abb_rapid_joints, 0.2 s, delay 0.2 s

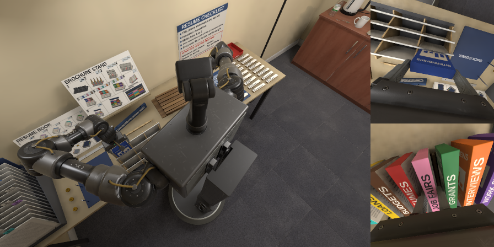R joints 70 53 -123 116 -54 -17 -21, 266 -347 88, -25 6 -97, -21 -98 0, 24. L joints 93 28 -118 114 -63 -12 161, 463 203 226, 7 -1 -100, 20 98 0, 105. Torso joints 923. Base. Camera -107 215 1184, 34 -35 -87, -76 -65 -3
T_ROB_R: MoveAbsJ [69.6,52.9,-122.6,115.7,-53.9,-16.8,-20.9], vmax, fine, tool0;
T_ROB_R: g_MoveTo 23.7;
T_ROB_L: MoveAbsJ [93.2,28.4,-117.7,114.1,-63.4,-11.9,161.3], vmax, fine, tool0;
T_ROB_L: g_MoveTo 104.5;
Set_torso [922.5];
Set_base [0.0,0.0,0.0];

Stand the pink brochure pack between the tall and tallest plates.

T_ROB_R: MoveAbsJ [73.5,55.0,-121.9,121.3,-58.0,-16.2,-17.1], vmax, fine, tool0;
T_ROB_R: g_MoveTo 0.0;
T_ROB_L: MoveAbsJ [96.8,29.2,-115.9,117.1,-65.9,-8.9,163.7], vmax, fine, tool0;
